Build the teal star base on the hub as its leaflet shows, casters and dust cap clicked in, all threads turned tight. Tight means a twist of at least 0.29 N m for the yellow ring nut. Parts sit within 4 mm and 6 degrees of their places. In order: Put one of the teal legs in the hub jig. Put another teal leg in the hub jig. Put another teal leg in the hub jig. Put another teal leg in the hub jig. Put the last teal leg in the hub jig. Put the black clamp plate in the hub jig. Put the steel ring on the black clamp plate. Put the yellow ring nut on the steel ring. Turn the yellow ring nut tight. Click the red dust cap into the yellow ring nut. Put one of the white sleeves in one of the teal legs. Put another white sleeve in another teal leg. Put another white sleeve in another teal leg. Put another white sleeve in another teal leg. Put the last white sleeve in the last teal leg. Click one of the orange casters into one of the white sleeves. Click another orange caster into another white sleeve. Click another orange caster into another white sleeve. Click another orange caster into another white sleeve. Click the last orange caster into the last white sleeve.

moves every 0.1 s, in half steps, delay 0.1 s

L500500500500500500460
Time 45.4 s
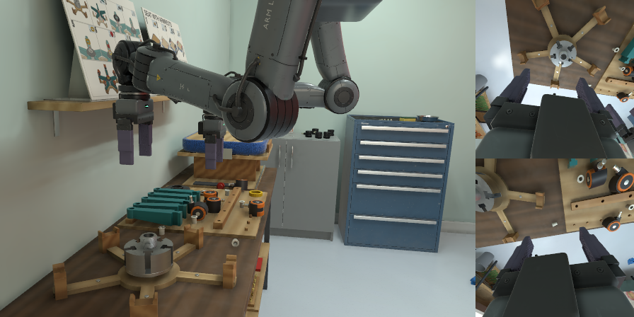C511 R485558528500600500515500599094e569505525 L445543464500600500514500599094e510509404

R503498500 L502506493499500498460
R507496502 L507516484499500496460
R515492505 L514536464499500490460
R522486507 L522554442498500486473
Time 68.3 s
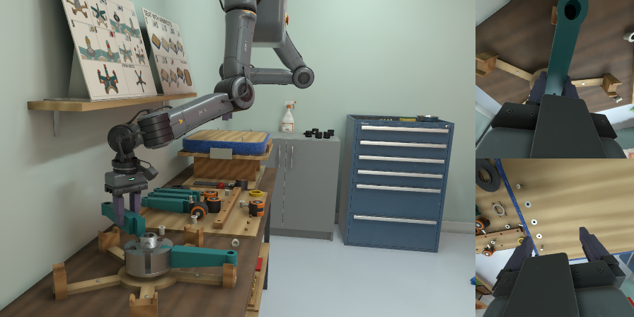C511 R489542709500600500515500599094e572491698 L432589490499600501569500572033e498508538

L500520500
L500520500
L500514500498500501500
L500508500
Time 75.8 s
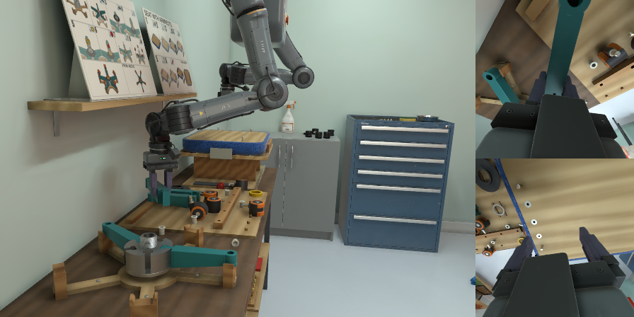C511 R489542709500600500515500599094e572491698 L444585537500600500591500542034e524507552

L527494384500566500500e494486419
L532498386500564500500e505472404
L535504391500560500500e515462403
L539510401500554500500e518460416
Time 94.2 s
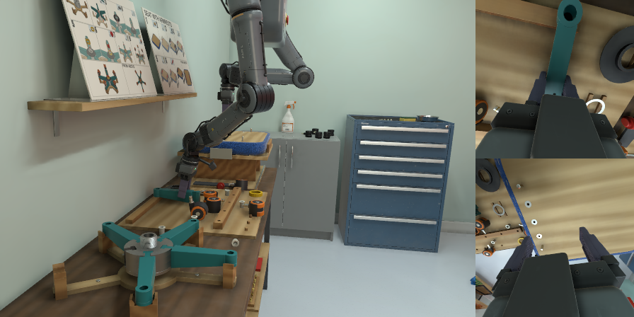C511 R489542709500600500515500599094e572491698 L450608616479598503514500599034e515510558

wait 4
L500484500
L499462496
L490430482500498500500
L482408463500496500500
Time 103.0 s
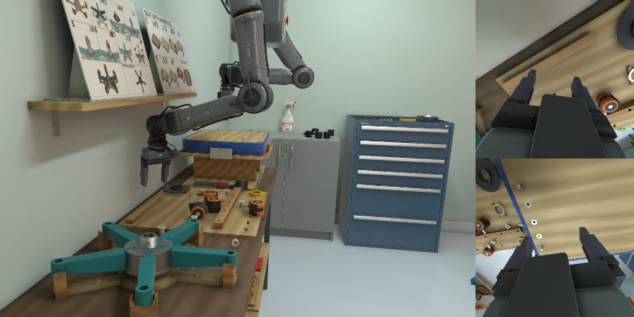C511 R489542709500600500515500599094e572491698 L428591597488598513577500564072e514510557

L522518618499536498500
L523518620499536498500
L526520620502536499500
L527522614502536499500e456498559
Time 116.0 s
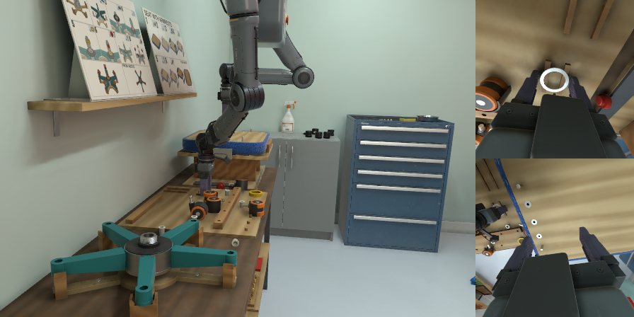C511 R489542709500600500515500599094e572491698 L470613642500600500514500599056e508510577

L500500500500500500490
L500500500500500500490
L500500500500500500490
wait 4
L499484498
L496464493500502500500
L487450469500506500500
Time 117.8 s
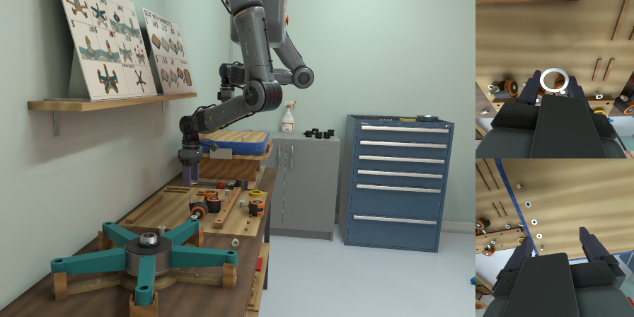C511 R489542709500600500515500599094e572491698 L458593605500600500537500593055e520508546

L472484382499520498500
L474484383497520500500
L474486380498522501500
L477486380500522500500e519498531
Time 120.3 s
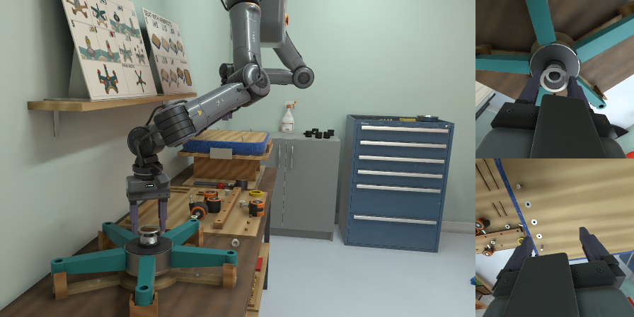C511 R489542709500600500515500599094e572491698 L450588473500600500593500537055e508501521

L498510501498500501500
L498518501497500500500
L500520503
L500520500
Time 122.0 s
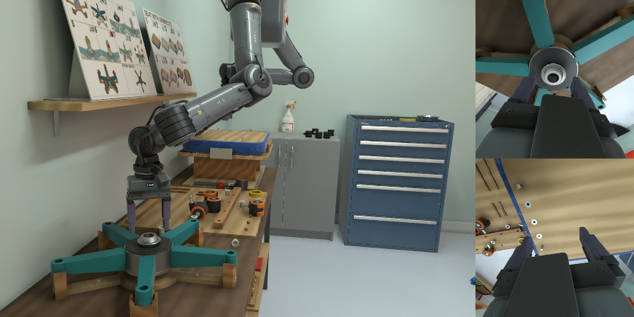C511 R489542709500600500515500599094e572491698 L450588475500600498594500535070e510501522

L523500594502538499500e548512543
L527506611501548502500e562504542
L531508616500552500500e570496535
L532510617500550500500e567488527
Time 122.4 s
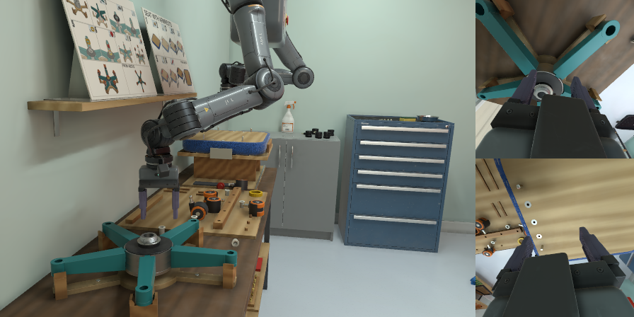C511 R489542709500600500515500599094e572491698 L453587495500600499600500507070e520503531

L534510616502550499500e568482518
L538512615503550500500e565476508
L539512614503550500500e559470495
L542512614500550500500e550466481
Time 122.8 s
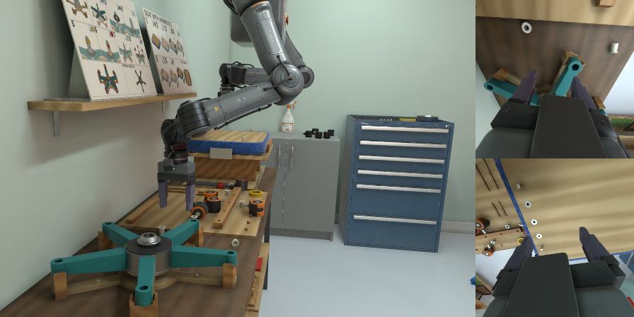C511 R489542709500600500515500599094e572491698 L460589521500600499595500468070e535499535

L542512614500550500500e538466467
L544512613501550502500e519470457
L545512611501550502500
L548514612502548499500
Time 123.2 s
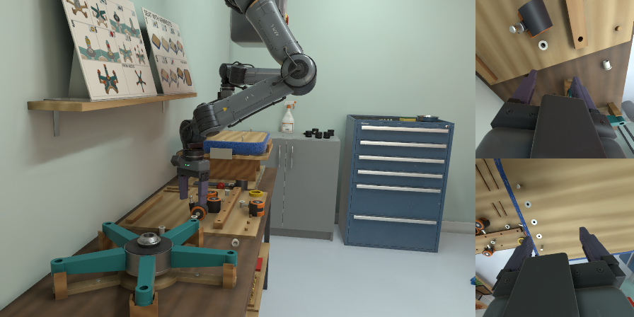C511 R489542709500600500515500599094e572491698 L469591546499600499576500435070e543492529

L551514612502548499500
L551514612501550502500e449506465
L557514609500550500500e439518481
L558514611502548499500e432528498
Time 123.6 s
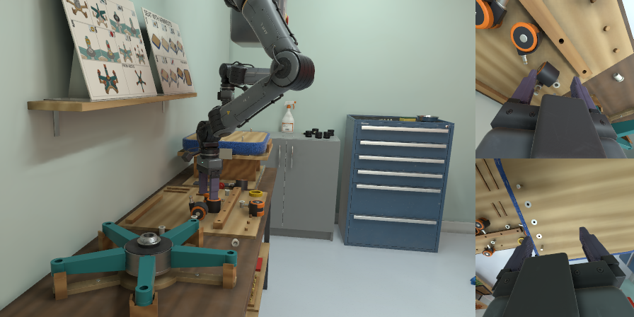C511 R489542709500600500515500599094e572491698 L479594571499600499546500411070e535491518

L557516609502548499500e431536514
L560516607502548499500e434540533
L563514607502548499500e439542549
L564514606500548500500e447542564
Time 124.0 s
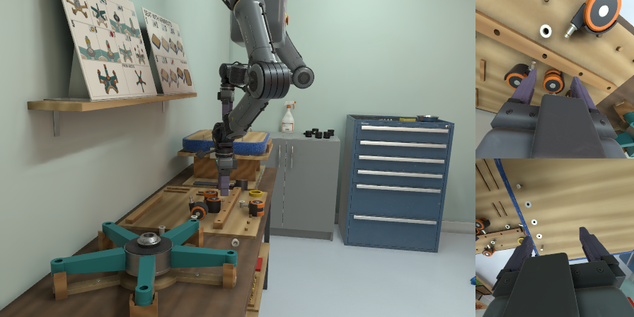C511 R489542709500600500515500599094e572491698 L491598595499600500510500401070e520499521

L564516606500548500500e454540576
L566516604502546499500
L566516602502546499500
L567516600500546497500
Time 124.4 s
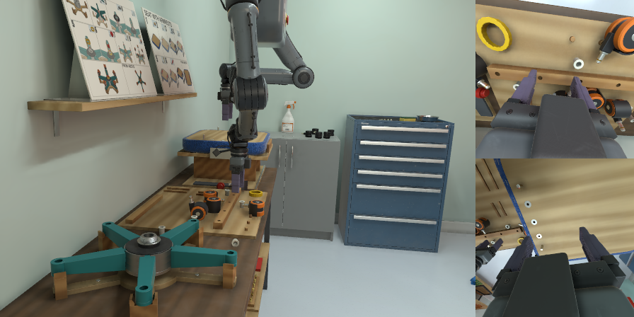C511 R489542709500600500515500599094e572491698 L505601618499600500474500403070e509507537

L564516593499542498500
L559516581500538500500
L542516556502526499500
L526512533502516499500
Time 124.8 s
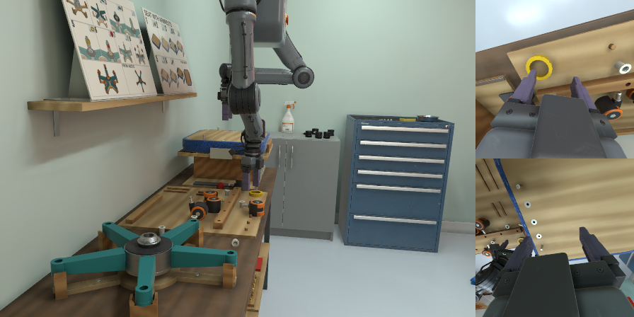C511 R489542709500600500515500599094e572491698 L518605639499600500444499417070e506511559

L512506514
hold
hold
hold
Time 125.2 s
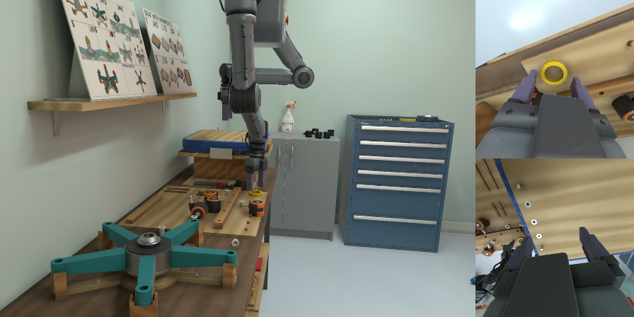C511 R489542709500600500515500599094e572491698 L522607644500600500438500422070e507511564

L503514500
L504528502
L503532503e514498520
L501528502
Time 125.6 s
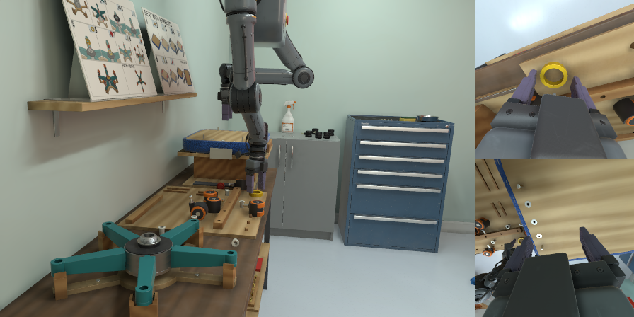C511 R489542709500600500515500599094e572491698 L522610644500600500438500421070e507511566

L502518499
hold
hold
L499500498499500498460
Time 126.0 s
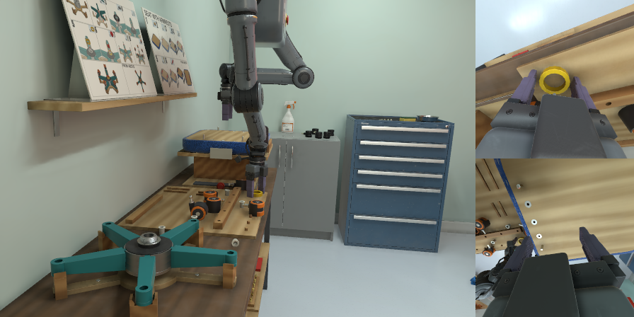C511 R489542709500600500515500599094e572491698 L522614644500600500438500421070e509511568

L499500498499500498460
L500500500500500500460
hold
L500500500500500500460
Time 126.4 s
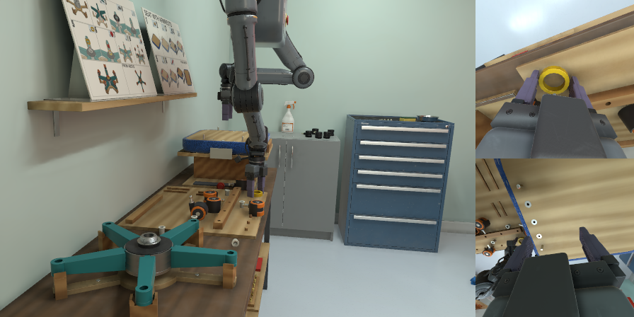C511 R489542709500600500515500599094e572491698 L522614644500600500438500421056e509511568

L500500500500500500490
L500500500500500500490
L500500500500500500490
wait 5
L499484498
L498470494500496500500
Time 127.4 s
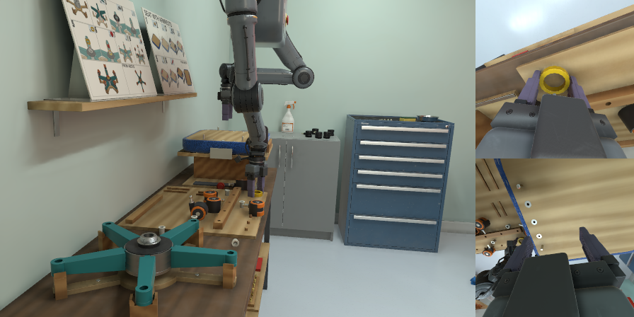C511 R489542709500600500515500599094e572491698 L522614644500600500438500421056e509511568

L490470477500486500500
L481474456500472500500
L467476428500456500500
L458476405500442500500
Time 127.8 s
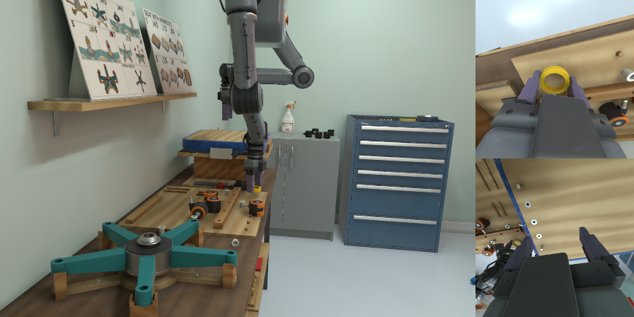C511 R489542709500600500515500599094e572491698 L519607637501600500452501413056e508511559

L452478391498434501500e524478393
L450480390498432501500e536470398
L450482390498430501500e543462405
L448484387498428501500e552454413
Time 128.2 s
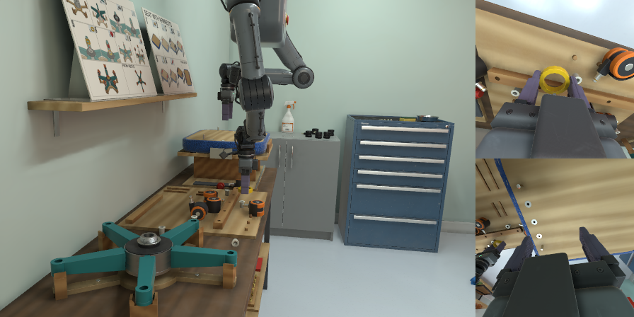C511 R489542709500600500515500599094e572491698 L509602613501600500500500400056e514506536

L448484387498430501500e563450425
L449484388500430503500
L449486388501430502500
L448486387500430500500
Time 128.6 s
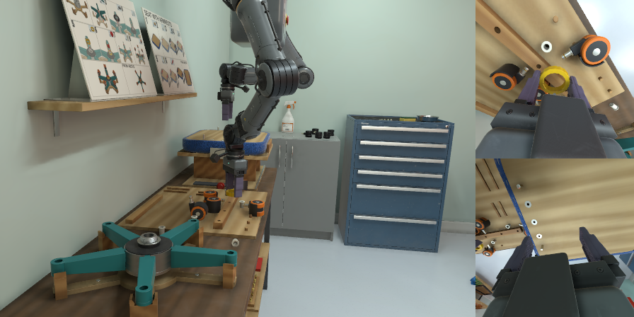C511 R489542709500600500515500599094e572491698 L498598588500600500552500415056e527496520

L445486387498430501500e577456500
L443486388498428501500e576468524
L446486385499428498500e566484543
L444486382498430501500e548500559
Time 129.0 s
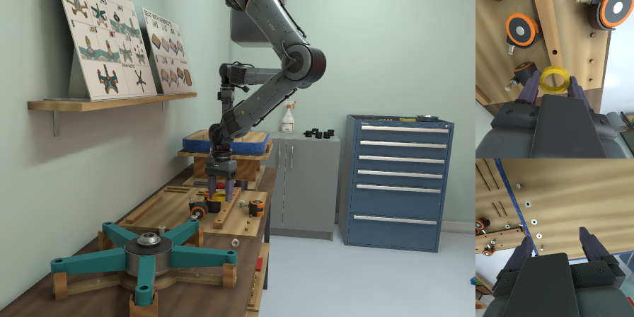C511 R489542709500600500515500599094e572491698 L487595563500600500589500454056e544486520

L445486381498430501500e529518570
L448488384499430498500e504534573
L447488382499430498500e476548568
L447486382497428500500e453554556
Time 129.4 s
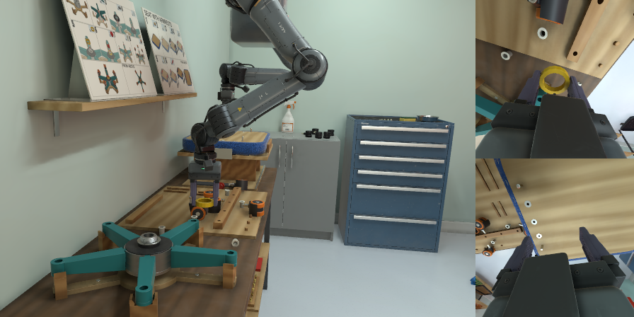C511 R489542709500600500515500599094e572491698 L476592537500600500600500507056e551489535

L448486384497428500500e436556542
L449488385500430500500e417552526
L448488387500430500500e406546510
L448488384499430498500
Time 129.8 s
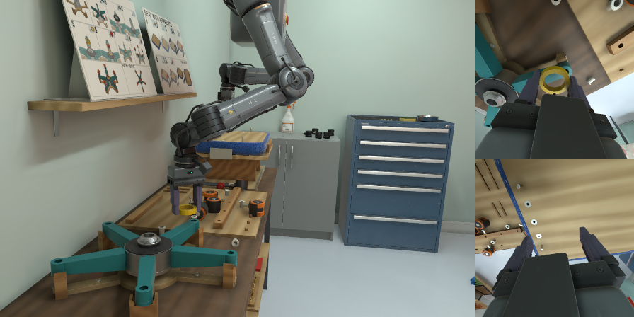C511 R489542709500600500515500599094e572491698 L465590511500600500582500558056e537501544

L448488384499430498500
L448488387499430498500
L453492396497436500500
L460496408497444500500
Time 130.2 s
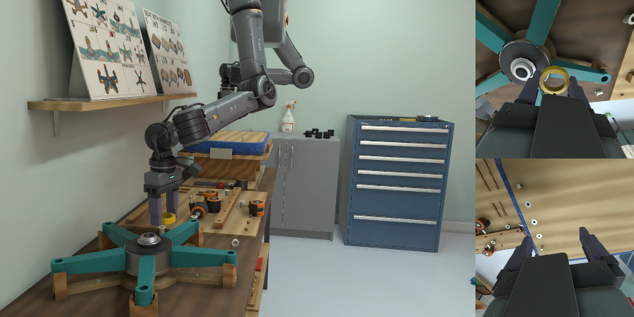C511 R489542709500600500515500599094e572491698 L454587486501600501540499592056e515507539

L472500434499460498500
L483502459497476500500
L493502482497490500500
hold
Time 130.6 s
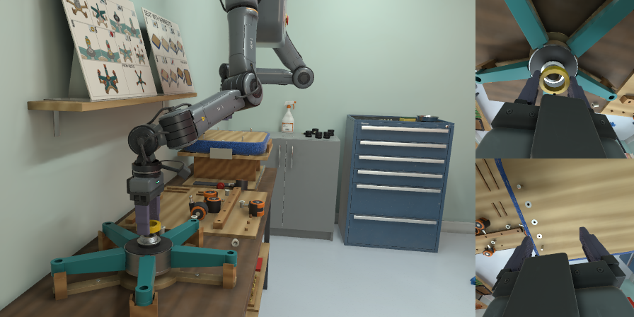C511 R489542709500600500515500599094e572491698 L449588474501600500515500599056e504506531

hold
hold
L499510498501500502500
L500520497
L500520497
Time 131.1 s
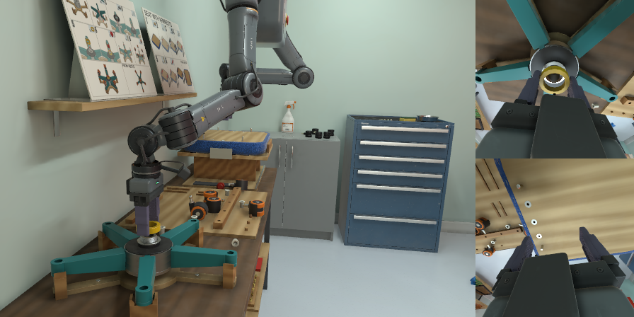C511 R489542709500600500515500599094e572491698 L449589474501600500514499599056e504505530

L502516499498500501500
L500508500
hold
hold
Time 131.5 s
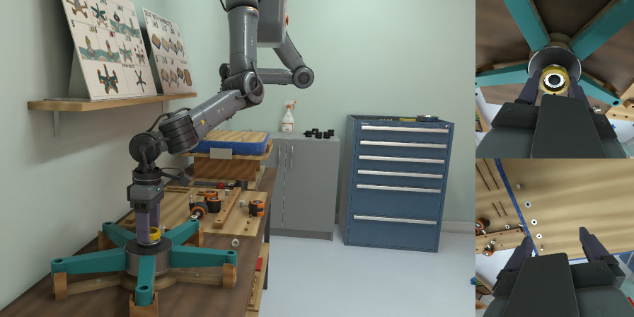C511 R489542709500600500515500599094e572491698 L449592473500600500514500599056e504505529

L500502500500514500500
L500502500500534500500
L500502500500562500500
L500502500500588500500e512478458
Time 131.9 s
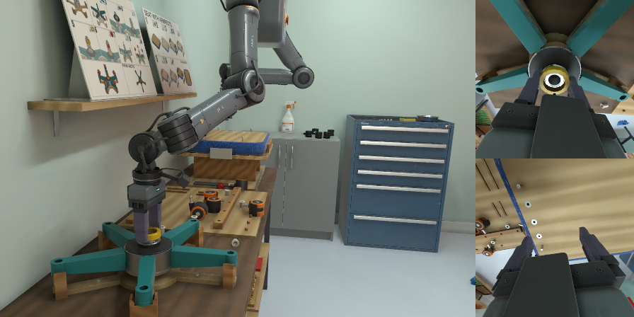C511 R489542709500600500515500599094e572491698 L449592473500600500532500595056e505504527

L499502498500606500500
L499502498500612500500
L499502498500608500500
L500502500500600500500e506472458
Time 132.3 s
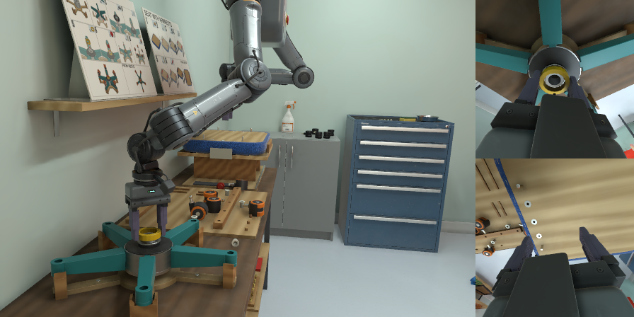C511 R490542709500600500515500599094e572491698 L449592473500600500590500544056e508498516

L500502500500574500500
L500502500500546500500
L499502498500522500500
hold
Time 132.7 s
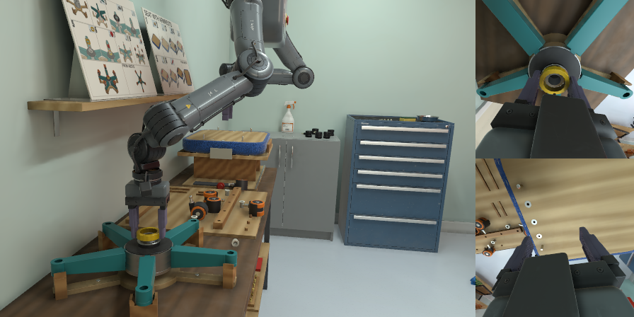C511 R489542709500600500515500599094e572491698 L449592473500600500600500497056e509493509

hold
hold
L500502500500502500510
hold
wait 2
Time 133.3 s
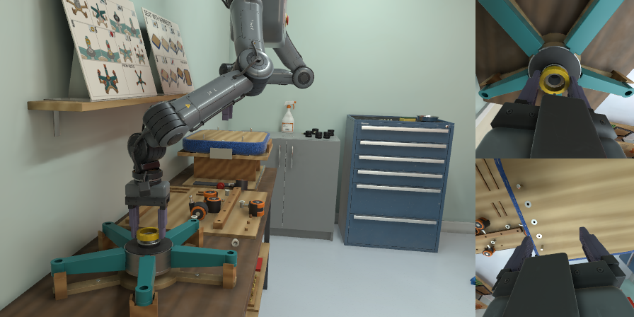C511 R489542709500600500515500599094e572491698 L449592473500600500600500496056e509493509

hold
hold
L499500498500492500500
L499500498500478500500
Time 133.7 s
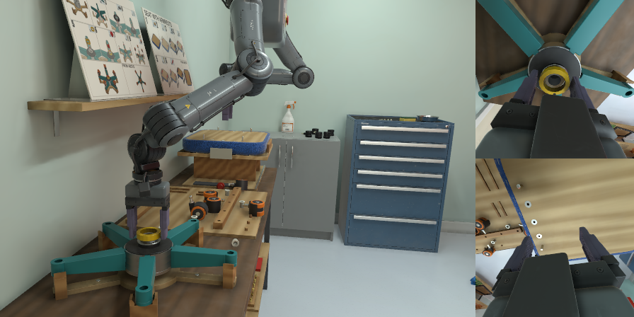C511 R489542709500600500515500599094e572491698 L449592473500600500600500496066e509493509

L500500500500456500500
L500498500498430501500
L498498501500408500500e498532547
L501500502500396500500
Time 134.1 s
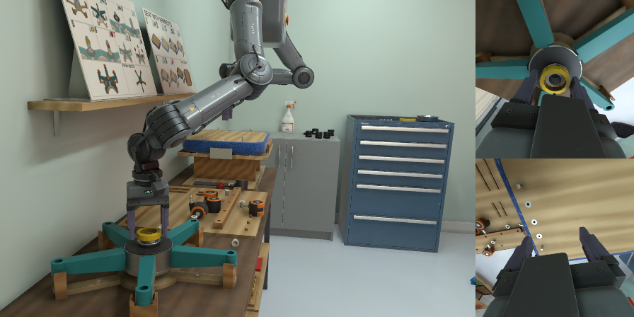C511 R489542709500600500515500599094e572491698 L449592473500600500593500538066e509495513

L500502503500392500500
L500500500500390500500
L499500498500388500500e481528561
L500502500500388500500
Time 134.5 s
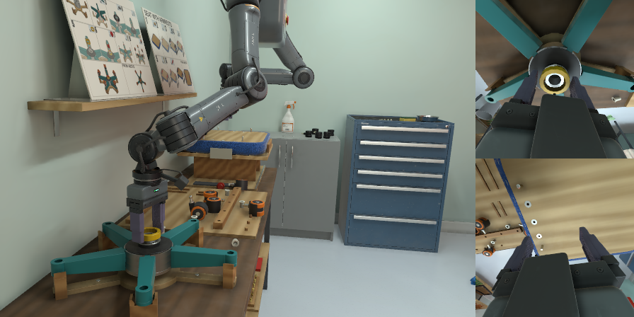C511 R489542709500600500515500599094e572491698 L449592473500600500533500594066e506503524

L500502503500390500500
L499500498499390498500
L499498498499390498500
L500500500500390500500
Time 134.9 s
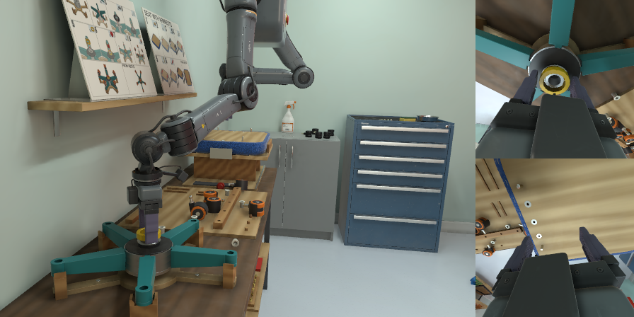C511 R489542709500600500515500599094e572491698 L449592473500600500450500587066e501508537

L500500500500390500500
L499500498500390500500
L499500498499390498500
L500500500499390498500
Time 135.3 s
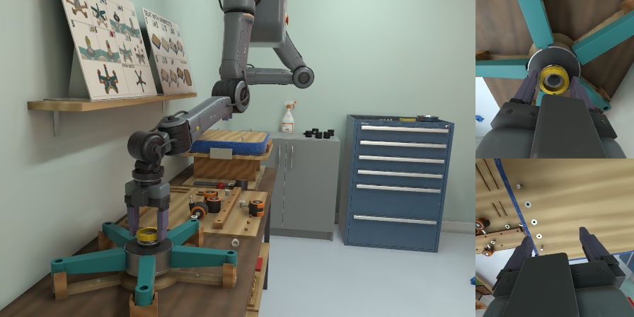C511 R489542709500600500515500599094e572491698 L449592473500600501402499519066e496510545

L500500500498390501500
L500500500500390500500
L500500497499390498500
L500498497499390498500
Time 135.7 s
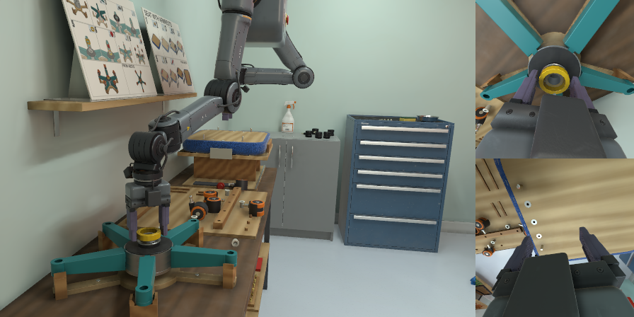C511 R489542709500600500515500599094e572491698 L449592474499600501421500439066e490510549

L500500500500394500500
L500502500500402500500
L502500499500420500500e476496500
L502498499500446500500
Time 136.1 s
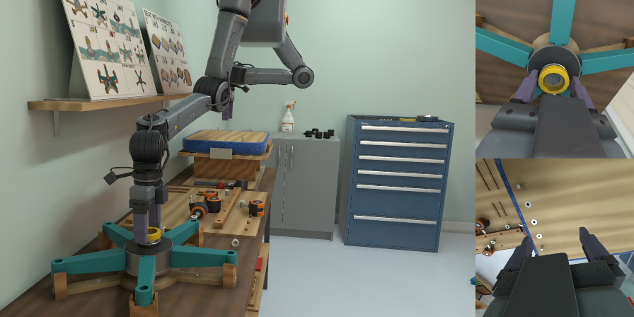C511 R489542709500600500515500599094e572491698 L449592473499600500487500401066e481508550

L503500500499472498493
L500500500500490497500
hold
L500500497500500500493
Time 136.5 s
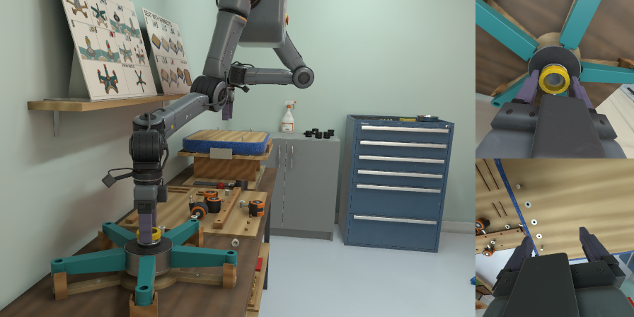C511 R489542709500600500515500599094e572491698 L449592473500600500507500400058e479508550

L500500500498500501493
L500500497
L500500497500502500493
hold
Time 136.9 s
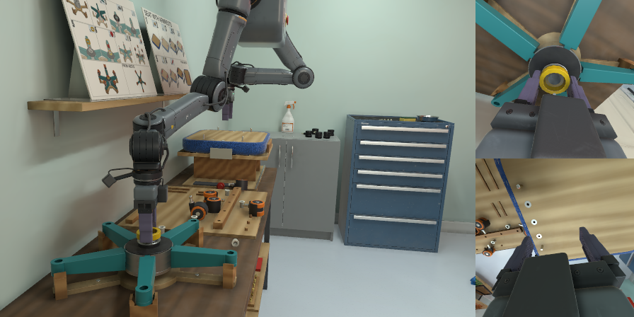C511 R489542709500600500515500599094e572491698 L449592474500600500507500400056e479508550

L500500497498508501500
L500500497498518501500
L500500497500540500500
L500502497499568498500
